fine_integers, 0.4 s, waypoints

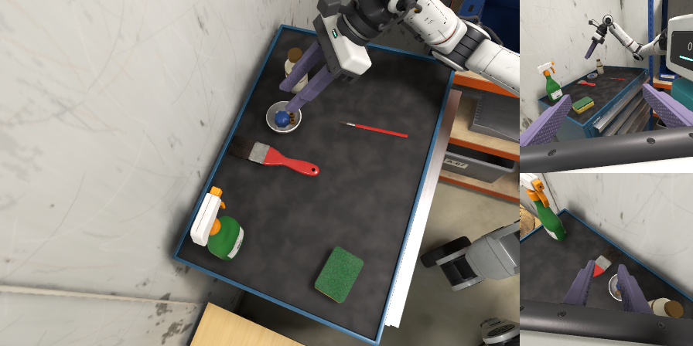R 453 -562 190, 67 -7 -74, -19 -98 -8, 41. L 382 99 234, -8 -98 -16, -100 8 -3, 128. Camera 581 -187 798, -2 -38 -92, -91 38 -14
45348,-56152,18976,-29074,3232,-11390,4116,38152,9888,23362,12490,-13895,10969,12800

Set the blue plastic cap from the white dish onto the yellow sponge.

46055,-61443,8597,-30921,5725,-6899,4116,38165,9887,23342,12490,-13893,10964,12800
